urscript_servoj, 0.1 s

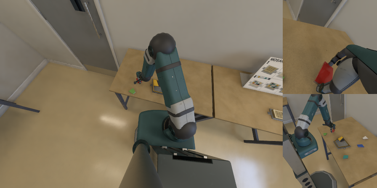R joints -27 49 118 -26 6, 507 251 52, -1 6 -100, 92 39 2, 37, tips 15 10 124, 16 79 126, 6 44 63. Torso joints 771. Base. Head 5 66. Camera 0 179 849, 41 4 -91, 9 -100 0
servoj([-0.4749, 0.8631, 2.0675, -0.4552, 0.0979])
rq_move(158)
set_thumb([0.015, 0.010, 0.124])
set_index([0.016, 0.079, 0.126])
set_middle([0.006, 0.044, 0.063])
set_torso([0.771])
set_base([0.000, 0.000, 0.0000])
set_head([0.0900, 1.1486])

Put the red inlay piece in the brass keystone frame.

servoj([-0.3697, 0.8400, 2.1571, -0.5215, 0.0974])
rq_move(197)
set_thumb([0.015, 0.021, 0.124])
set_index([0.016, 0.068, 0.124])
set_middle([0.006, 0.045, 0.063])
